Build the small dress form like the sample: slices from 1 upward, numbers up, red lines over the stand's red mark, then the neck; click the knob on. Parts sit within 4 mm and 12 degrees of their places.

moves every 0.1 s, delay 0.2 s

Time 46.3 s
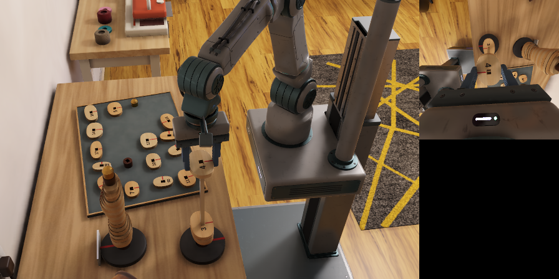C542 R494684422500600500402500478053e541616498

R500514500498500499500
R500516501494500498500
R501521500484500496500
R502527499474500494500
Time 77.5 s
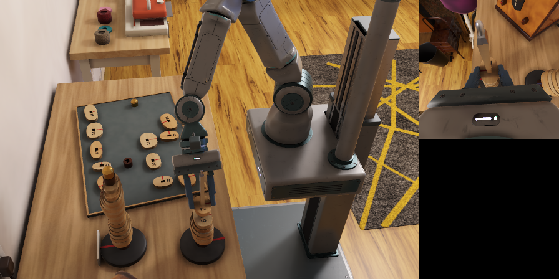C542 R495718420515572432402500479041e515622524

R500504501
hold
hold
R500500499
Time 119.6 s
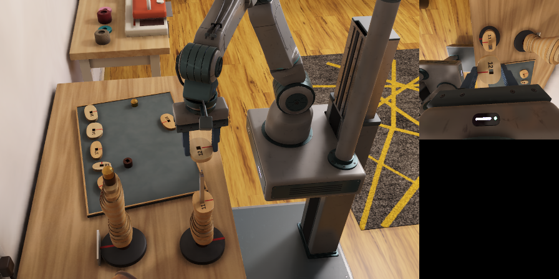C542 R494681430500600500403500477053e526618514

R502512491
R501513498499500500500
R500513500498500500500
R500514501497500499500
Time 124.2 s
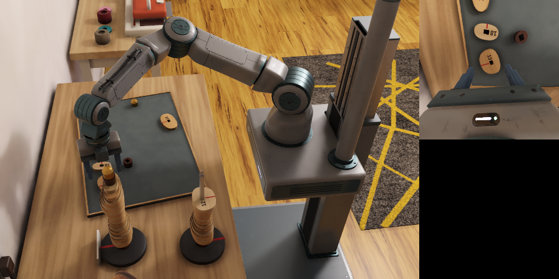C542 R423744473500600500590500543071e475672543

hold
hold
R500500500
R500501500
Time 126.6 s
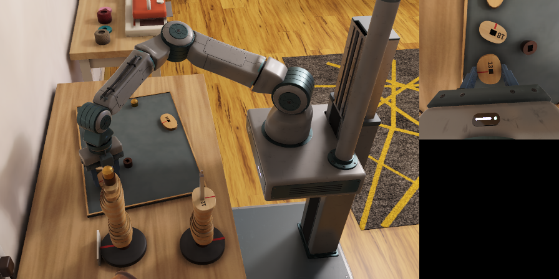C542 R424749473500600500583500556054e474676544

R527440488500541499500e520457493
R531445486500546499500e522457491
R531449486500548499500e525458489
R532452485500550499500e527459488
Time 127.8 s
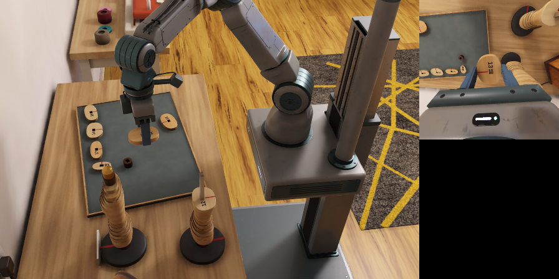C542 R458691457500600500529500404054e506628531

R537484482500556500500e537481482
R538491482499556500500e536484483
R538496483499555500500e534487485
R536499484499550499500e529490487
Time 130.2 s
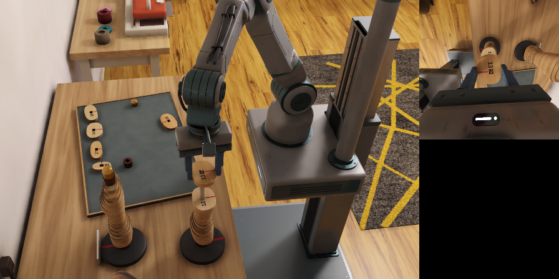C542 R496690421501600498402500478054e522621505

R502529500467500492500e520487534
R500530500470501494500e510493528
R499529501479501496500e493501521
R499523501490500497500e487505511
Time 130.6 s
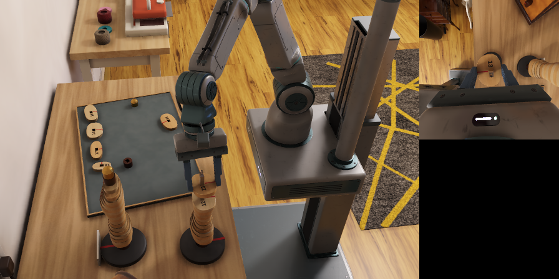C542 R496700421508593463402500478055e527617516

R500516501496500499514e490504504
R501508501500500500500e496502500
R500503501e499501499
hold
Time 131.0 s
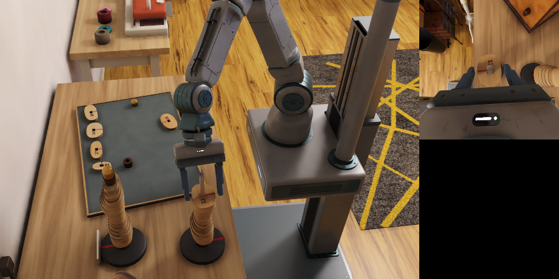C542 R496708421511586451402500479068e524618521

hold
hold
R497492506
R492485515
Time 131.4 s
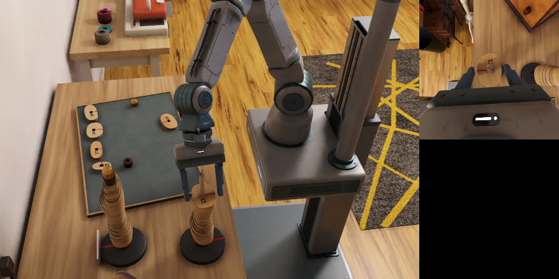C542 R496708421511587451402500479068e524618521

R480481531502500501500
R467484545505500501500
R457492553510500502500e503499513
R452501556514500503500
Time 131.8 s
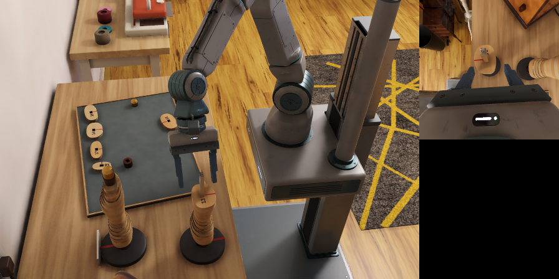C542 R492703427510587452402499479068e528616524

R451509556516500503500
R451513556516500503500
R451516556516500503500e478510506
R451519556515501503500e475512507
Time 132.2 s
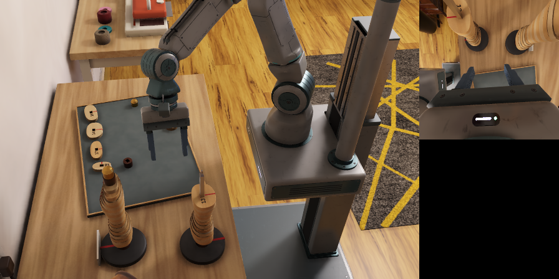C542 R471703452507595469402500479068e527617528

R451521555514501503500e474513507
R452522554513501503500e474514507
R452523554511500503500e473517509
R452525554508500502500e472519512
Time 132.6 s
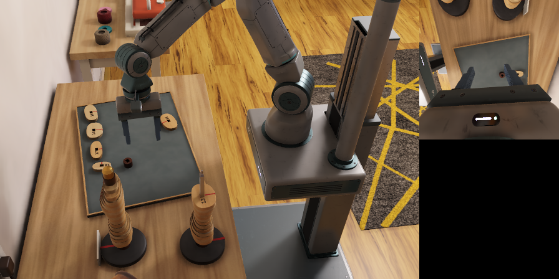C542 R452711475503599489402500479068e517621531

R452526554506500502500e472522515
R453527553e471524517
R453528552502501501500e471528519
R453528552e470531520
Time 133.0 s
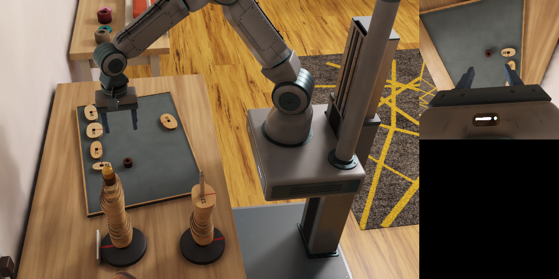C542 R433721497500600499402500480068e506629536

R454530552e470535520
R456531550500501501500
R461532545
R467530537
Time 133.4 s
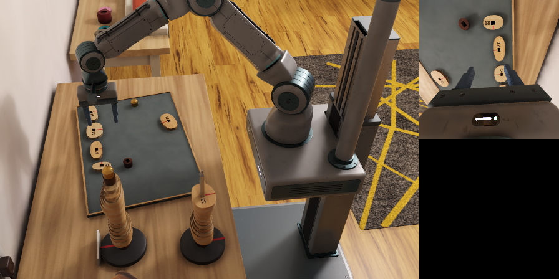C542 R416731515500600500402500480068e494641544

R479525523
R489520511
R497511502
R499504500
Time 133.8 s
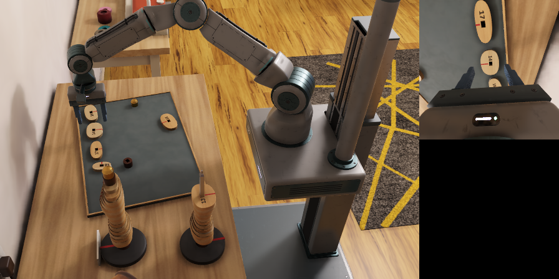C542 R403744531500600500402500481068e485655549

hold
hold
R500507500500501500500
R501514499
R501519499
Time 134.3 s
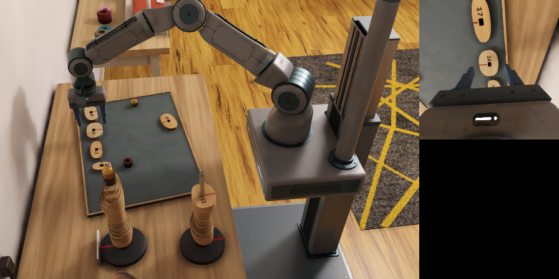C542 R403745531500600500402500481068e484656549

R501517499e496509504
R500513500500501500500e497508504
R500509500
hold
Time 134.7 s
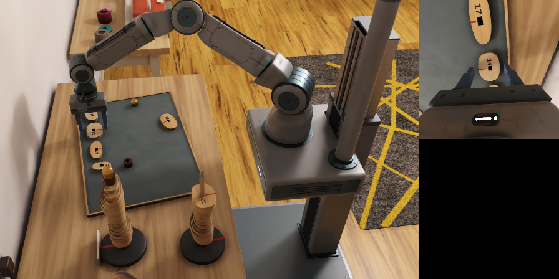C542 R403752531500600500402500482068e482659549

hold
hold
R500500501500500500479
hold
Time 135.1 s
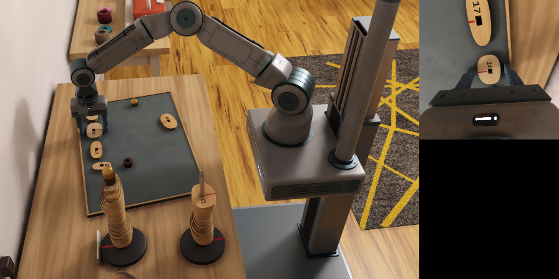C542 R403754531500600500402500483068e482660550

hold
R500500500
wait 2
R500489500
R501476499
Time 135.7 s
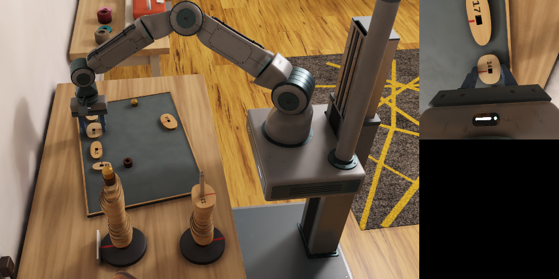C542 R403754531500600500402500483052e482660550

R508456492
R517445483500499500500
R527439473e527459491
R534442467e531459490
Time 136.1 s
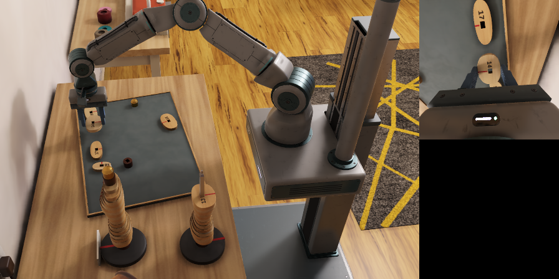C542 R404745530500600500401500483052e485655549

R538446464
R540449460500499499500
R542452458
R543455457
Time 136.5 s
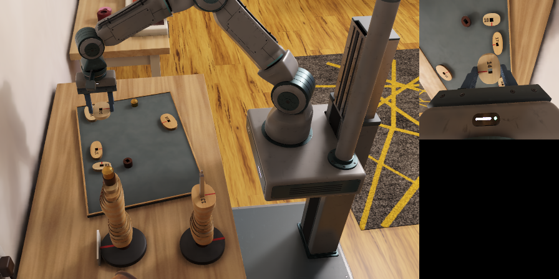C542 R416721518499600500402499482052e497638544

R545457456e535473482
R546459454500499499500e534477482
R547462453e534479481
R547465452e533481480
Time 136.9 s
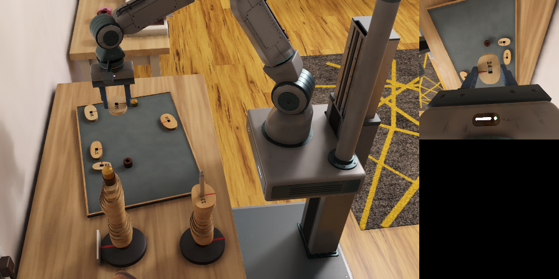C542 R436700498499600500402499481052e512625536

R549469451e532484480
R550472450e530487481
R551478449500499499500
R552484448
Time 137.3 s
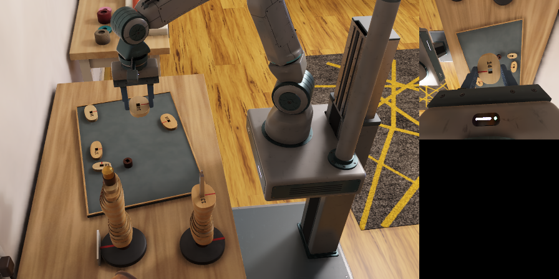C542 R455686479500600500402500480052e526617528

R553492448500499500500
R553497448
R548499452
R540500459
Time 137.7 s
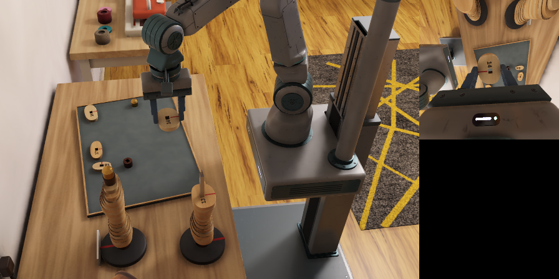C542 R476681457500600500402500479052e536613521

R529500471
R519499481
R509499491
R503500497
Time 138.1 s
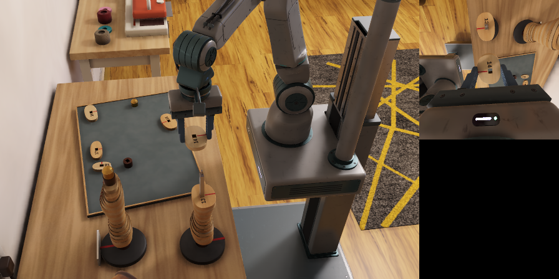C542 R491680442499600501402500479052e538613516

hold
hold
R501500489e486504497
R503500475
R504501460
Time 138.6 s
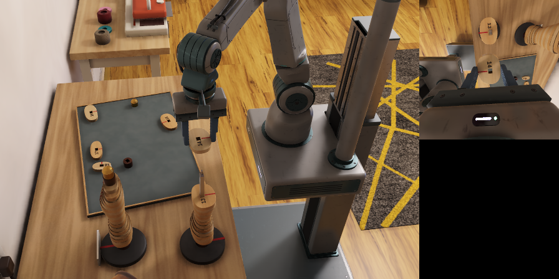C542 R493680440500600500402500479052e538613516

R505503454
R505507464499500500500
R503512479
R501513493
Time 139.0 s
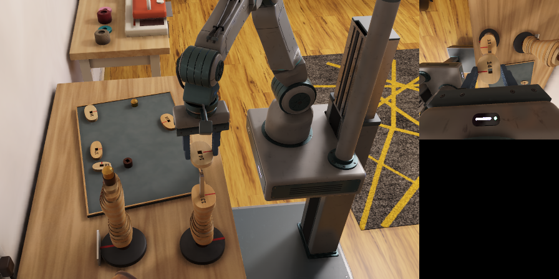C542 R494681426500600501402500479052e527618508

R500514498
R500514500498500499500
R500515501494500499500e498499510
R500520501484500497500
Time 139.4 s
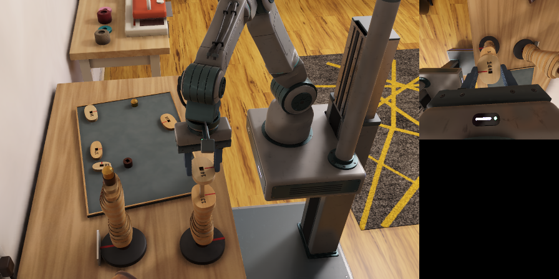C542 R495686421500600500402500479052e523620504

R500527501474499494500
R501529501469499493500
R500528501470500493500
R499522501480501495500
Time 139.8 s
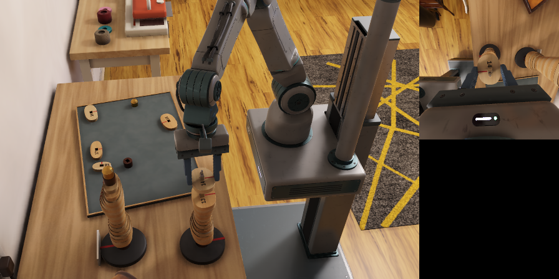C542 R495695421504598480402500479052e524618513

R499515501490501498515
R500508501
hold
hold
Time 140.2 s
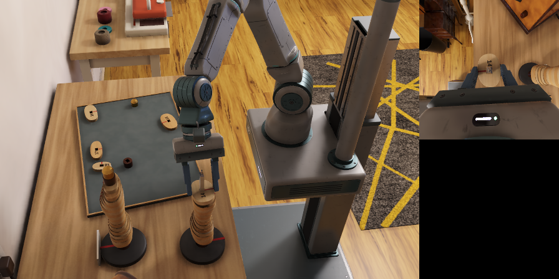C542 R495704421510587451402500479063e522619524

hold
hold
R498493507
R496485517501499500500e508497515
R491481537503497500500
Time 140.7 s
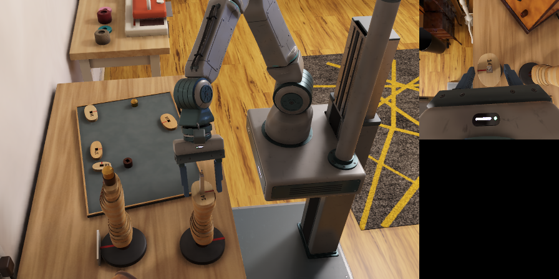C542 R495705421510587451402499479067e522619524

R486484554506493501497
R484493563510481504500
R484503565514469506500e491506523
R484511563515460507500e480511522
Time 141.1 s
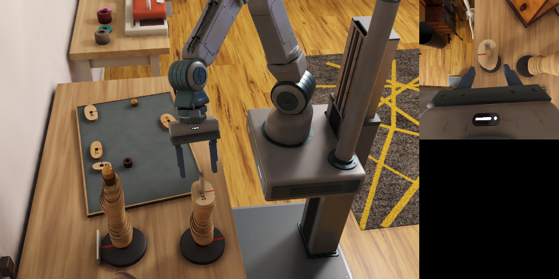C542 R492698434511588455403500475064e528617532

R484514562514456509500e480512521
R485517559511453511500e485512522
R485518557509451511500e490511525
R485519555507450511500e493513531
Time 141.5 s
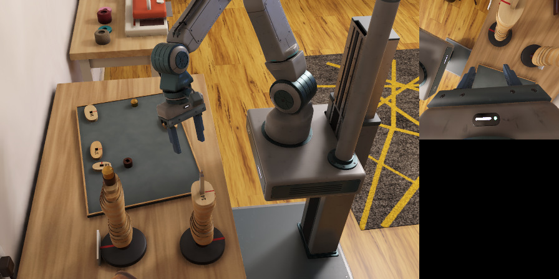C542 R485701460518596479427499431064e523620542

R486520554504450511500e495515538
R486521553502450510500e496520546
R486521552500450508500
R486522551499449506500
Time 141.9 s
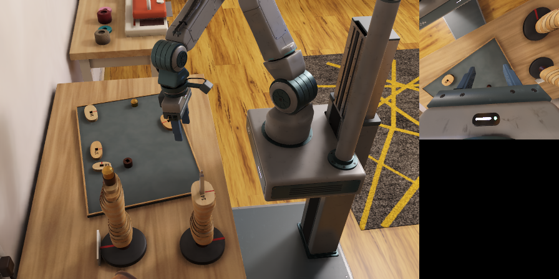C542 R480709482510600498488499401064e520625555

R486522550499449504500e496540555
R487523550500449503500e496545553
R487524549501449501500e498547549
R487525549501449501500e502548544
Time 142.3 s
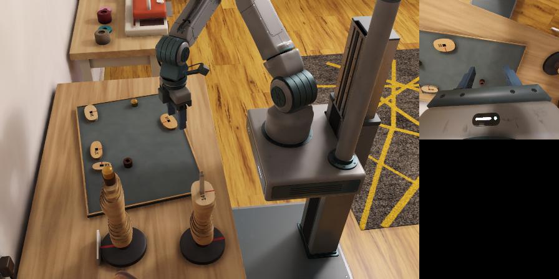C542 R474718503501600500556499417064e518638577

R487526549501449500500e506548540
R487528549501450500500e509547536
R487529548501451500500e511545531
R489529544501457501500e512540525
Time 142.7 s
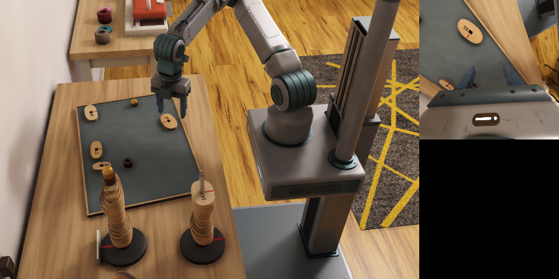C542 R470727521500600499594500467064e519658596

R491528537501465501500e511534519
R493525524501479501500e506523511
R496520512501490500500e501514505
R499511504
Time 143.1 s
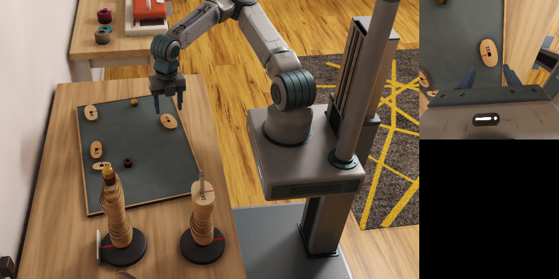C542 R465738540500600499595500530064e524675607

hold
hold
hold
hold
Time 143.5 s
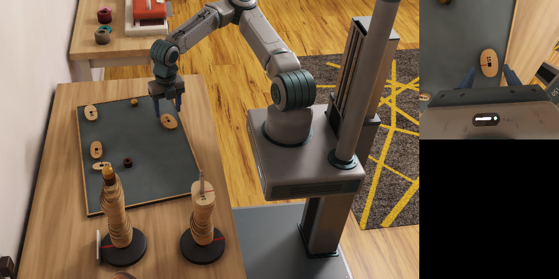C542 R464745545500600500590500543064e524679608

hold
R501500499
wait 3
R500507499500499500500
R501514499500498500500
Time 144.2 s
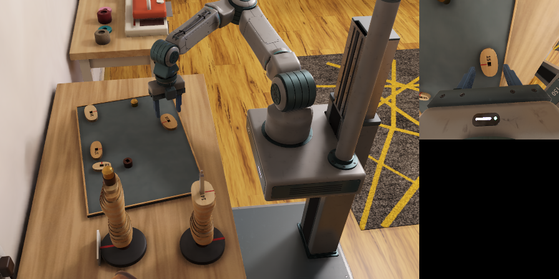C542 R464745544500600500590500543064e524679608

R501519499500498500500
R500518500e497512502
R500514499
R500509500
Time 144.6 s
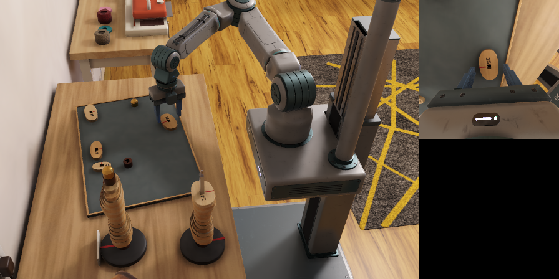C542 R464751544500600500589500545064e524681608

hold
hold
R500500500
R500500499500500500479
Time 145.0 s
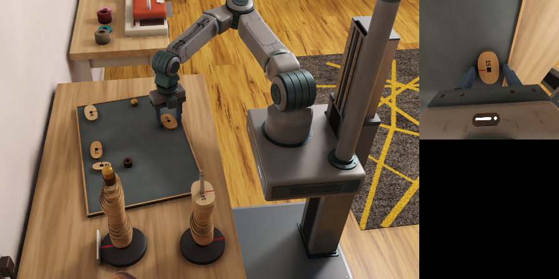C542 R464754544500600500589500545064e523684609

hold
R500500500
hold
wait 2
R500488500
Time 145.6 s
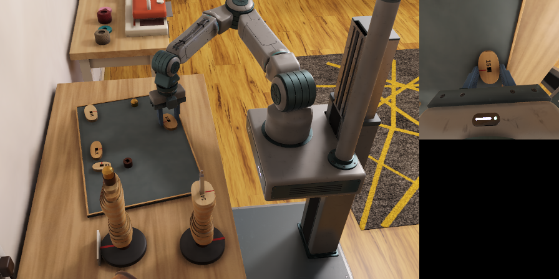C542 R464754544500600500589500545047e523684609

R501473498500501500500
R504454489500510500500e502473493
R506442479500522500500e499463486
R509439468500533500500e497453479
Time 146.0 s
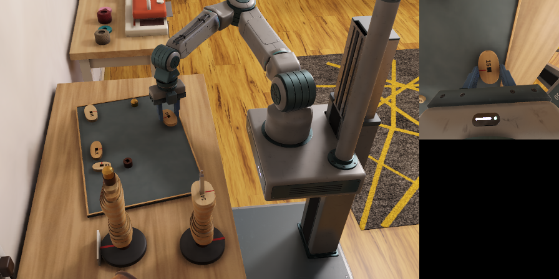C542 R465747543500600500590500544047e524681608

R512442460499540499500e497447472
R513446455499544499500e498444466
R513449453499547499500e501444462
R514453451499549500500e505445457
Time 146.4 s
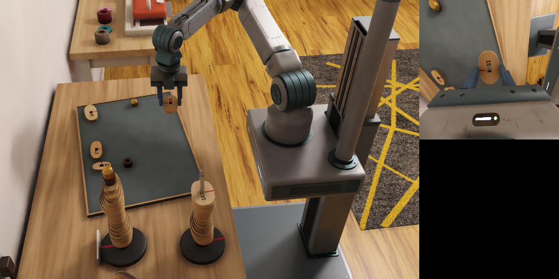C542 R468723530500600500600500497047e523663600

R514455451499549500500
R515458450499550499500
R515461449499551499500
R515464448499552500500e522456442
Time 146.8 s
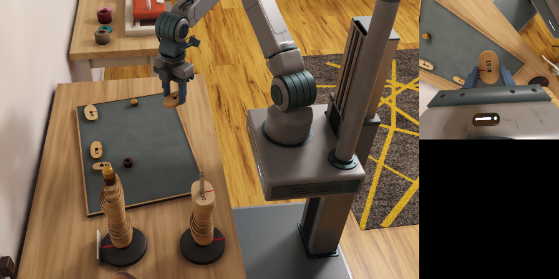C542 R474703510499600500575501434047e525640583

R514467448499552500500
R514471447499552500500
R515475446500553500500
R516480445500553500500
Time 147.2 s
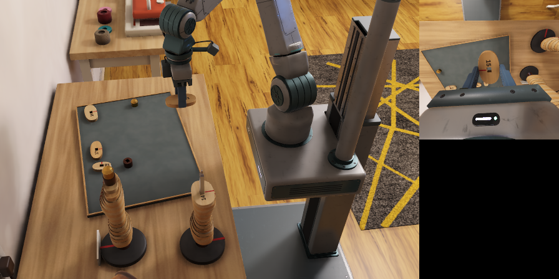C542 R480689489500600500512500401047e534621559

R515485446499552500500
R513492453499545500500e546492418
R510497460500537500500e540500426
R509500465500533500500e528506440
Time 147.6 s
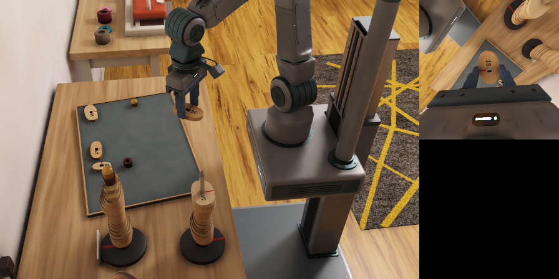C542 R486681467500600500442500419047e549611529

R508502464500534500500e520510449
R512501458500536500500
R512501459500530500500
R509501469500519500500
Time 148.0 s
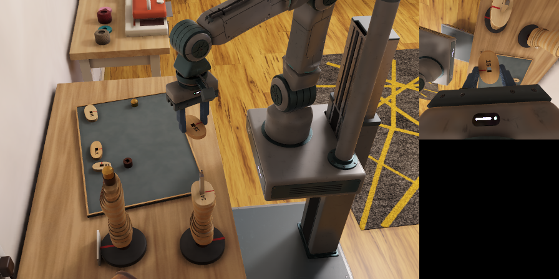C542 R490680452500600500410500456047e562613502

R504500484499509500500
hold
hold
hold
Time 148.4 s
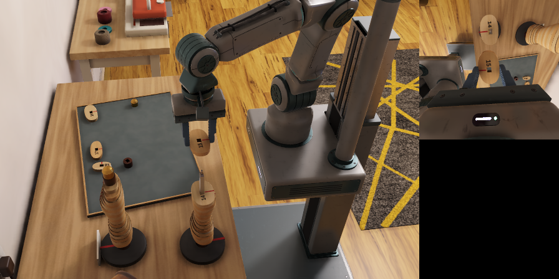C542 R493680440500600500402500479047e567618487

hold
R500500498
R501500490
R502500480
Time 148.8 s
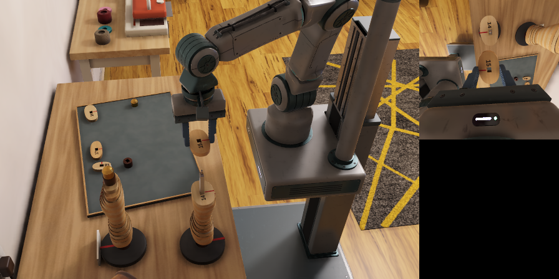C542 R493680440500600500402500479047e567618487

R504500467e498511476
R504501460e496515472
R504504464e497514475
R503507475e498511482
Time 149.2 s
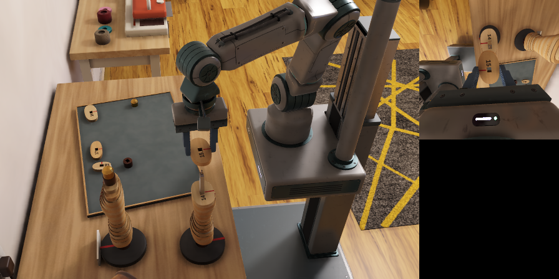C542 R494680430500600500402500479047e567620481

R501509488e500505491
R500511497
R500512500
R501513501
